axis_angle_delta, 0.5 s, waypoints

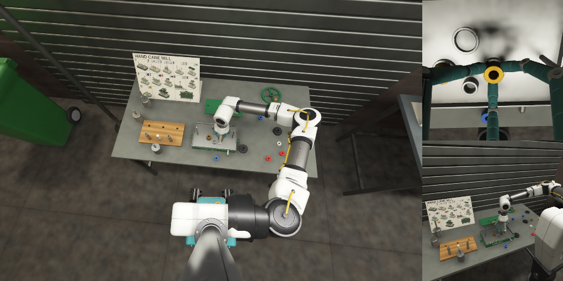R 469 -48 65, 0 0 -100, -59 -81 0, 22, tips 0 -16 198, 16 10 200, -15 9 199. Base. Camera 35 -5 1145, 36 1 -93, 3 -100 0

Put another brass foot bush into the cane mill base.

position: 0.0 0.0 -0.2; rotation: 0.17 -0.94 0.28 0.1; gripper: 0.7; thumb: 0.0 0.3 0.0; index: -0.5 -0.2 -0.1; middle: 0.4 -0.3 -0.1
